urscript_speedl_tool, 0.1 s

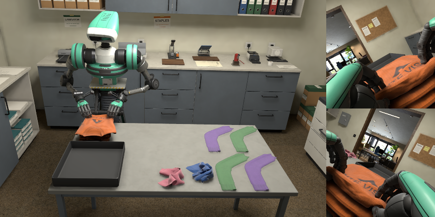R -487 924 1741, 42 79 -44, 24 -57 -79, 16, tips 15 31 125, 21 62 125, 4 62 125, -12 63 121, -27 65 109. L -348 925 1745, -29 80 -53, 10 58 81, 17, tips 15 -30 125, 21 -62 126, 4 -62 126, -13 -62 122, -28 -64 109. Base. Camera 1012, 1 44 90, 100 -3 0

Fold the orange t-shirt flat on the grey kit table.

speedl(in_tool([0.000, 0.000, 0.000, 0.00, 0.00, 0.00]), a=5) # right
rq_move(199) # right
set_thumb([0.006, -0.024, -0.001]) # right
set_index([0.001, 0.018, 0.000]) # right
set_middle([0.000, 0.014, 0.000]) # right
set_ring([0.000, 0.014, 0.000]) # right
set_little([0.000, 0.014, 0.000]) # right
speedl(in_tool([0.004, 0.004, -0.006, 0.00, 0.00, 0.00]), a=5) # left
rq_move(197) # left
set_thumb([0.003, 0.013, 0.001]) # left
set_index([0.000, -0.014, 0.000]) # left
set_middle([0.000, -0.019, 0.000]) # left
set_ring([0.000, -0.019, 0.000]) # left
set_little([0.000, -0.014, 0.000]) # left
set_base([0.000, 0.000, 0.00])
